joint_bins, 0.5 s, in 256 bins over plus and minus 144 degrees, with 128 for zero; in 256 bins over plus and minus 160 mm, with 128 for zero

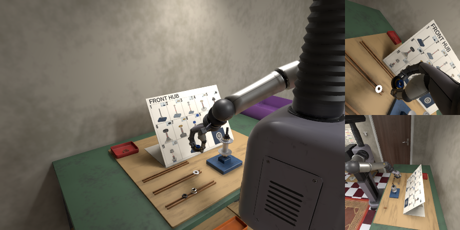R joints 144 68 18 134 -133 -53 86, 433 -223 134, 0 0 -100, 99 -15 0, 30, tips 13 17 104, 20 60 106, 5 60 105, -8 36 47. Torso joints 843. Base. Camera -14 341 549, 67 -65 -37, -70 -72 -1

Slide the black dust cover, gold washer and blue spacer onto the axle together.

139 152 138 128 139 108 101 47 128 128 128 128 128 128 128 128 128 128 128 128 129 128 128 128
